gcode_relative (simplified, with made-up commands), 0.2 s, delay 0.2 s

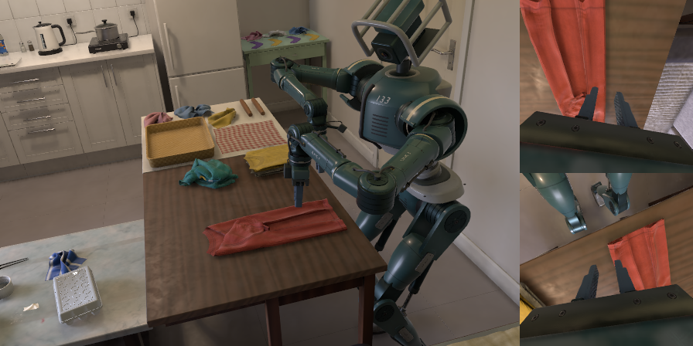R 271 -82 908, 1 18 -98, 16 97 18, 30. L 417 122 930, 11 4 -99, 24 97 7, 31. Base. Camera 743 1225 1656, -17 -86 -48, -97 24 -9

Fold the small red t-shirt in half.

T1 G91 G1 X-0.5 Y4.0 Z-3.4 A0.4 B0.8 C-6.0 S30.3
T2 G91 G1 X-12.8 Y-0.6 Z-3.0 A-0.4 B0.2 C-6.1 S30.5
